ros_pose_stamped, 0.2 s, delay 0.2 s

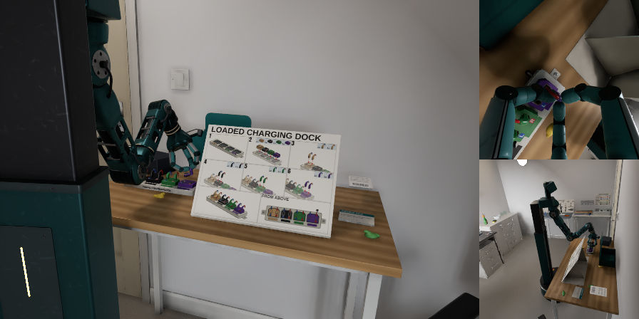R 466 -174 82, -27 -45 -85, -96 5 28, 9, tips 0 -13 136, 11 6 135, -11 6 135. Base. Camera -661 -396 446, 96 4 -27, 5 -100 3
pose: {position: {x: 0.4657, y: -0.1738, z: 0.0820}, orientation: {x: 0.687, y: -0.673, z: 0.063, w: 0.265}}
gripper: {position: 0.0085}
thumb: {thumb_x: 0.0000, thumb_y: -0.0133, thumb_z: 0.1362}
index: {index_x: 0.0106, index_y: 0.0061, index_z: 0.1353}
middle: {middle_x: -0.0105, middle_y: 0.0061, middle_z: 0.1350}
base: {forward: 0.0000, left: 0.0000, turn_left: 0.000}

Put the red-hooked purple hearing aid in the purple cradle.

pose: {position: {x: 0.4659, y: -0.1752, z: 0.0743}, orientation: {x: 0.682, y: -0.668, z: 0.068, w: 0.289}}
gripper: {position: 0.0050}
thumb: {thumb_x: 0.0000, thumb_y: -0.0098, thumb_z: 0.1340}
index: {index_x: 0.0087, index_y: 0.0042, index_z: 0.1344}
middle: {middle_x: -0.0105, middle_y: 0.0060, middle_z: 0.1362}
